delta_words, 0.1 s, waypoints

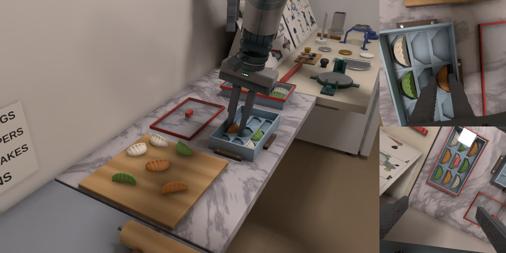R 131 248 1058, 0 100 0, -19 0 -98, 128. L 122 445 777, -12 99 7, -86 -14 48, 23. Camera 473, 0 50 86, 100 0 0

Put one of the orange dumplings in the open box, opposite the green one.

R up 1 tipaway 0 L right 5 up 20 near 5 tipaway 0 close 1
